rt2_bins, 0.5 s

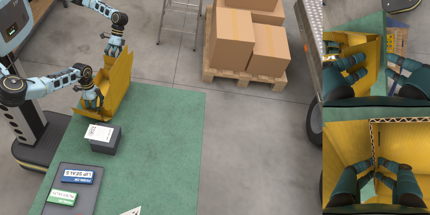R 504 -122 51, 23 -11 -97, 8 99 -9, 0, tips 19 -5 128, 19 8 127, -19 4 125, -19 -10 130. L 484 173 105, -5 -57 -82, 5 82 -57, 37, tips 19 27 111, 19 -26 111, -19 -26 111, -19 26 111. Base. Camera 945 -889 1135, -10 62 -78, 97 23 6

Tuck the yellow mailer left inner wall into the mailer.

0 128 128 128 128 128 128 255 128 128 128 128 128 128 128 128 128 128 128 128 125 85 108 128 128 128 170 128 128 128 128 128 128 128 128 128 128 128 128 128 128 128
